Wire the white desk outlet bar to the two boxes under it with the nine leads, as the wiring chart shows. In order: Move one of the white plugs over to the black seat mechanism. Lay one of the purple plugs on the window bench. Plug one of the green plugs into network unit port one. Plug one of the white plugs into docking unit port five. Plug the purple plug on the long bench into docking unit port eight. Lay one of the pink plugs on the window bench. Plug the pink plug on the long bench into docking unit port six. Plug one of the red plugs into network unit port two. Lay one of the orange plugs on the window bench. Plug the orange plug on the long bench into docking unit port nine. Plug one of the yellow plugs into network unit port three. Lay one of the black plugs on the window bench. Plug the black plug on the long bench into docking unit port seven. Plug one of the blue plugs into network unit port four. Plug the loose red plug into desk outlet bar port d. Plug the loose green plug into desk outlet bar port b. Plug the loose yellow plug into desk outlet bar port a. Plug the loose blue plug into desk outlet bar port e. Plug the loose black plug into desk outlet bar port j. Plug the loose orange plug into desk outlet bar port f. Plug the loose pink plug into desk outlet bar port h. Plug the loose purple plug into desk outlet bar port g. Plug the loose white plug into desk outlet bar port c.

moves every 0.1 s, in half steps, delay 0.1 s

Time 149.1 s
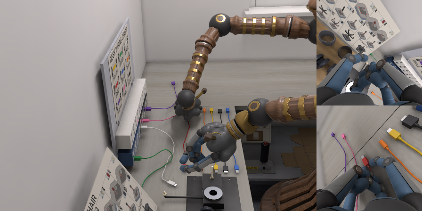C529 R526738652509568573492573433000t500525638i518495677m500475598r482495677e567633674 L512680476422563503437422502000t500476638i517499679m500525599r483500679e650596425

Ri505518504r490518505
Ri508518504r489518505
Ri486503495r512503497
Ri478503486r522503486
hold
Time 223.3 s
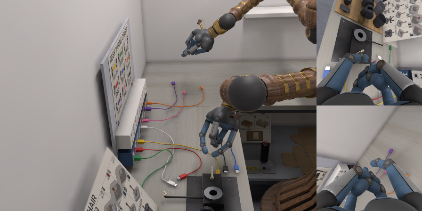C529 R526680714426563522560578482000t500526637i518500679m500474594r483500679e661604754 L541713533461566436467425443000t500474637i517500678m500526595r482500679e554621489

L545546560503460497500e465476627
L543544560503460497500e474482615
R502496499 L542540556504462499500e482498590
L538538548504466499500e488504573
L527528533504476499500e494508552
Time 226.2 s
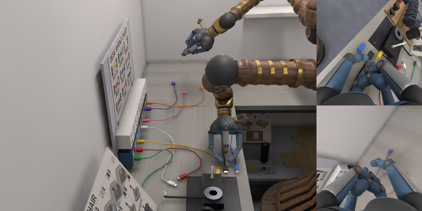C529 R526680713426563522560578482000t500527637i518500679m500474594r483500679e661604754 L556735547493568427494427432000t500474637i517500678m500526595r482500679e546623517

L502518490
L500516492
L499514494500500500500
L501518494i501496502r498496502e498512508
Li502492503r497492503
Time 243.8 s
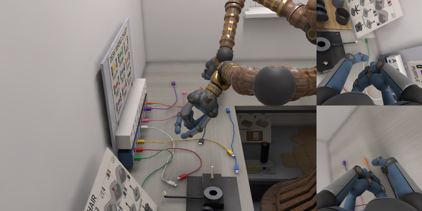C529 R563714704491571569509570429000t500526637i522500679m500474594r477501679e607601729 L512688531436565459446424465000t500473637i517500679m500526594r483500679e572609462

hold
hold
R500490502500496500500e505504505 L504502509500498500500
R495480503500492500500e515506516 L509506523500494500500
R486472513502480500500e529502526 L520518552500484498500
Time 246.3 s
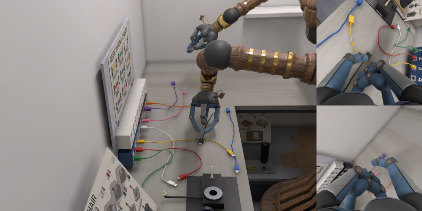C529 R533680730423563509563578493000t500526637i522500679m500474594r477501679e681601755 L538728597482572433482430430000t500474637i517500679m500526594r483500679e549623555

Re498506501
hold
hold
hold
hold
R501498496500498500500
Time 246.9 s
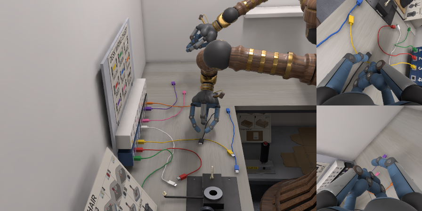C529 R532680730422563509562578493000t500527637i522500679m500474594r477501679e681602755 L538728597482572433482430430000t500474637i517500679m500526594r483500679e549623555

R502496492 L501500494
hold
L501498494
hold
hold
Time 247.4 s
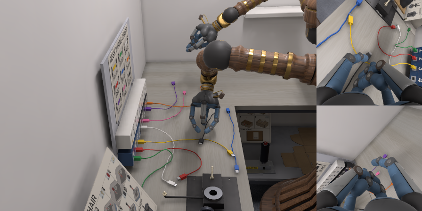C529 R532680729422563508562578494000t500527637i522500679m500474594r477501679e681601754 L538728596482572433482430430000t500473637i517500679m500526594r483500679e549623554

Li505500500r495500500
hold
hold
hold
hold
hold
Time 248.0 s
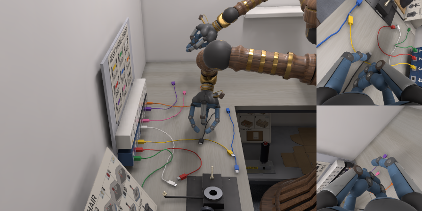C529 R532680729422563508562578494000t500526637i522500679m500474594r477501679e681601754 L538728596482572433482430430000t500474637i522500678m500526594r478500679e549623554

hold
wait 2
L499510487500502498500
L495520476500506498500
R501498496 L493532469500508500500
L493536471500508500500
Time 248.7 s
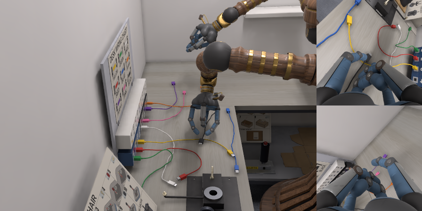C529 R532680729422563508562578494000t500527637i522500679m500474594r477501679e681601754 L537732592480572433479431431000t500474637i522500679m500526594r478500679e548625551

L498532481
L502522492e500512508
L500510498e501506506
L500504498i501499501r499498501e501506506
Li501497501r498495501
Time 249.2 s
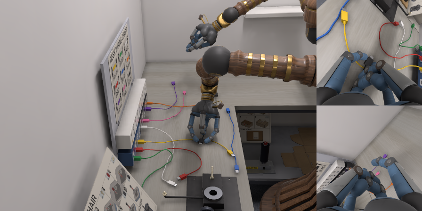C529 R532680729422563508562578494000t500526637i522500679m500474594r477501679e681602755 L536737590479572433478430432000t500473637i522502678m500526594r479502678e547627551

Li502495502r497493502
Li489496499r511494499
Li483497493r518496492
Lr516497492
Li488496493r512495493
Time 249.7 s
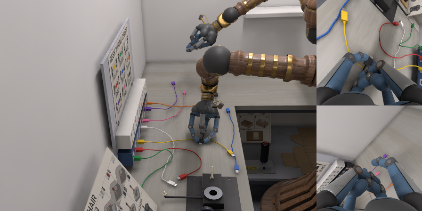C529 R532680729422563508562578494000t500527637i522500679m500474594r477501679e681602755 L536737590479572433478430432000t500474637i518502679m500526594r483502679e547627551

hold
Li489495494r511495494
hold
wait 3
L499482506502504500500
L494460515502510500500
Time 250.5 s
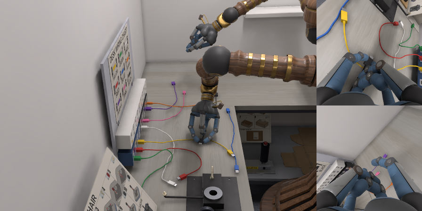C529 R532680729422563508562578494000t500527637i522500679m500474594r477501679e681602755 L536736591478572434477430432000t500474637i518498679m500526594r483499678e547626551

L485450537500520500500i489499494r511499494
L478458558500530500500i489501494r511501494e511474538
L474484566500534500500e511492546
L476514558500532500500e510508544
L482532539502524500500
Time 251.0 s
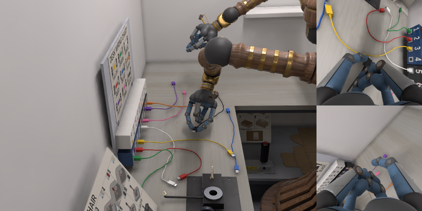C529 R532680729422563508562578494000t500527637i522500679m500474594r477501679e681601755 L529730605463572441460430440000t500473637i518498679m500526594r483498678e550622559

L490536522501514502500
L497530505
L502518500
L502508499
hold
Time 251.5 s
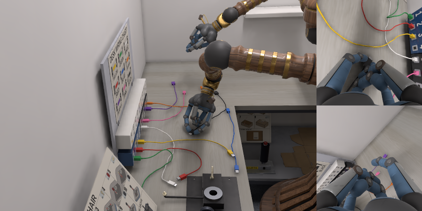C529 R532680729422563508562578494000t500527637i522500679m500474594r477501679e681601755 L528736609459572444457430443000t500474637i518498678m500526594r483498678e550626562

hold
L502500499
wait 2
Li505500500r491500500
Li507500500r489500500
Li509499500r489499500
Li505499500r495500500
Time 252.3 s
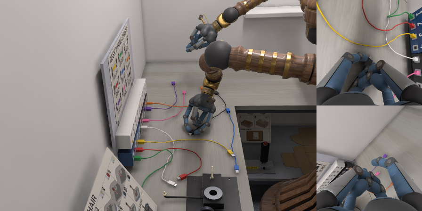C529 R532680729422563508562578494000t500527637i522500679m500474594r477501679e681601755 L528737609459572444457430442000t500474637i522499678m500526594r476499678e550626562

Li501499501r501499501
Li495499502r505499501
Li489500500r507500501
Li489499499r510500499
Li489499497r510499498
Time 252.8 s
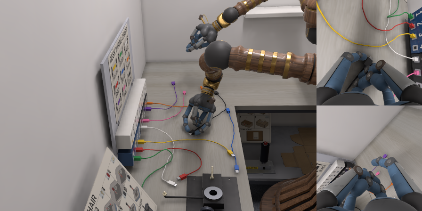C529 R532680729422563508562578494000t500526637i522500679m500474594r477501679e681601755 L528736609459572444457430442000t500473637i519499679m500526594r477499679e550626562

Li494498498
Li498498497r505498497
Li505498499r501497496
L502498499i511498500r495497498
L505486503500502500500i511498500r492497499
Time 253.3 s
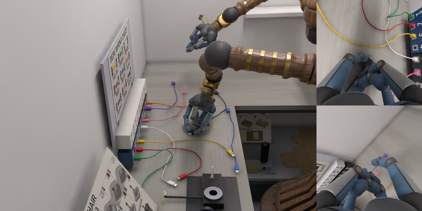C529 R532680729422563508562578494000t500527637i522500679m500474594r477501679e681601755 L528736609459572444457430442000t500474637i519498678m500526594r480498677e550626562

L510474511498504501500i510499500r494500500
L521482524495504503500i500501500r499502501
L522496526495504505500i495502501r503503502e513506540
L513500514i494503501r503503502
Li496502500r503502501
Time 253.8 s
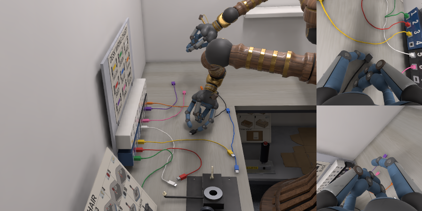C529 R532680729422563508562578494000t500527637i522500679m500474594r477501679e681601755 L531733614455569443457428446000t500473637i525498679m500526594r476498679e552625568

hold
L502498499
L503498503
L505502503500502502500
L505512503
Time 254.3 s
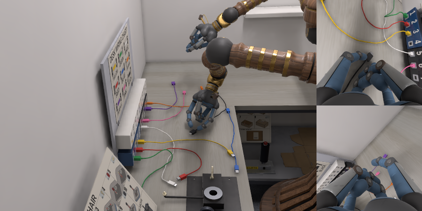C529 R532680729422563508562578494000t500526637i522500679m500474594r477501679e681601755 L531733614455569443457428446000t500474637i523500679m500526594r478500679e553626569

L504518499
L498518493
L496514491
L498516493
L499518496r499498500
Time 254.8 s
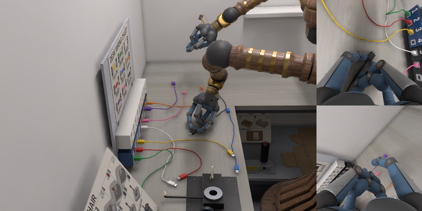C529 R532680729422563508562578494000t500527637i522500679m500474594r477501679e681601755 L531737614454568443457427447000t500474637i522502678m500526594r479502678e552629569

L499516496i501494501r497494501
Li502488502r495489502
Li504483503r492483503
Li505482504r491482504
Li507482504r489482505
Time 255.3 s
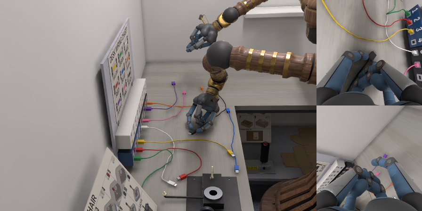C529 R532680729422563508562578494000t500526637i522500679m500474594r477501679e680602755 L531738614454568443458426447000t500473637i520504678m500526594r479503678e553629570

L501516496i487497497r512497498
Li478496487r522497487
hold
Li485494489r515495489
hold
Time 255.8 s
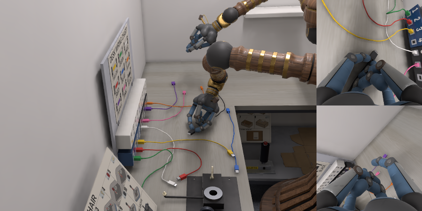C529 R532680729422563508562578494000t500527637i522500679m500474594r477501679e681602755 L531738614454568443458426447000t500474637i513505675m500526594r486505675e553630570

hold
hold
hold
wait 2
Li503499498r498499497
Li511499500r489499500
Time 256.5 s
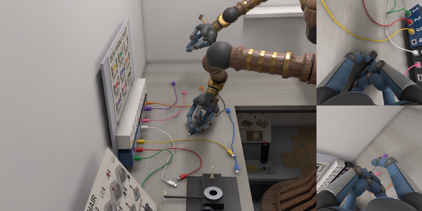C529 R532680729422563508562578494000t500527637i522500679m500474594r477501679e681601755 L531739614454568443458427447000t500474637i513505674m500526594r485505674e552630570

Lr489499500
Li511498500r489498500
Li512497500r488498500
Li511497501r490497501
Li507497504r495497504
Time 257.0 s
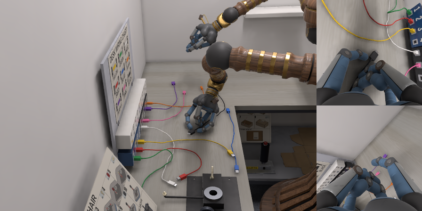C529 R532680729422563508562578494000t500526637i522500679m500474594r477501679e681601755 L531739614454569444457427446000t500474636i526505672m500526595r472505672e552630569

Li496497503r505497503
Li489497501r511497501
hold
hold
hold
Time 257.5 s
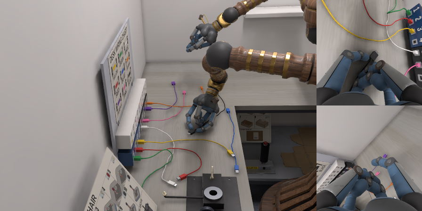C529 R532680729422563508562578494000t500527637i522500679m500474594r477501679e681601755 L531739614454568443457427447000t500474636i517506673m500526594r481506673e552630569

L499496494
L499488494i505499501r495499501
L499488494i508501502r492501501
L501494496i503500503r497500503
L500506498i497498503r504498502e503504511
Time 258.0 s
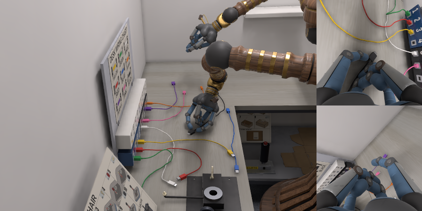C529 R532680729422563508562578494000t500526637i522500679m500474594r477501679e681601755 L531737613454569443457427446000t500474637i522504675m500525595r476504675e552629568

L502508499i494497502r509497501
L502504499i495496502r508497501
Li493492501r511493499
L500500498i493488500r511490499
L500500498i495484500r507488500
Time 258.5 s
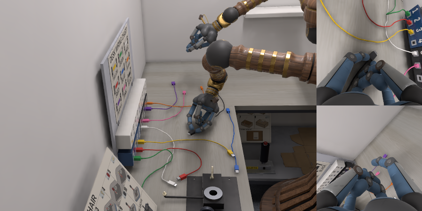C529 R532680729422563508562578494000t500527637i522500679m500474594r477501679e681601755 L531737613454568443457427447000t500473637i515503679m500526594r489501676e552628569

Li499483500r498488503
Li502483498r491490503
Li507484499r488492502
hold
L504512501
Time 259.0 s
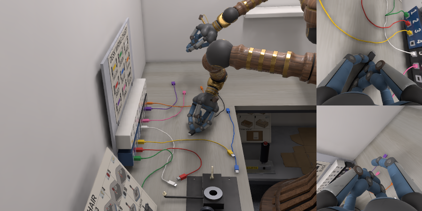C529 R532680729422563508562578494000t500526637i522500679m500474594r477501679e681602755 L531737613454568443458426447000t500474637i515498677m500526595r487497676e552628569

L504520501
L506530501
L504530499i503502503r494503504
L503526497503502497500i505500505r491501506
Li504494505r488496507
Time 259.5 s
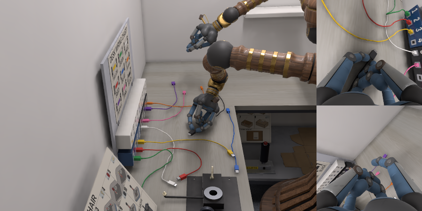C529 R533680729422563508562578494000t500527637i522500679m500474593r477501679e681602755 L532739614453568443457426448000t500474637i515508677m500526595r486508676e553630570

Li506485505r485487508
R501496496 Li489484497r508486499
Li478484486r521486486
hold
hold
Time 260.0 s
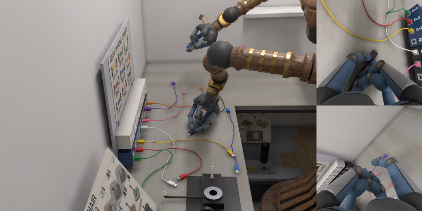C529 R533680729422563508562578494000t500527637i522500679m500474594r477501679e680601755 L531738614453567443457426448000t500473637i513507677m500526594r487506676e553630570

hold
hold
hold
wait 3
L498516491
L497510489
